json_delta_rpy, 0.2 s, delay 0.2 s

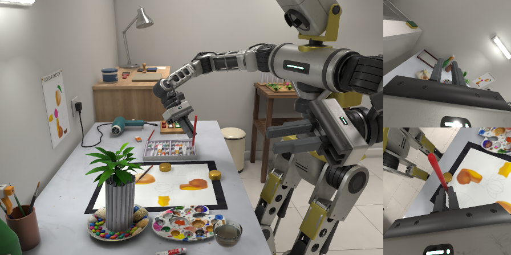R 376 -223 162, -35 53 -77, 90 41 -13, 8. L 497 396 386, 96 -28 -10, -20 -86 47, 22. Base. Camera 812 762 572, -38 -86 -34, -91 40 0

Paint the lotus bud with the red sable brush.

{"right": {"position": {"x": 21.8, "y": 55.2, "z": -5.4}, "rotation": {"roll": 7.2, "pitch": -6.5, "yaw": 1.5}, "grip": 0.00}}
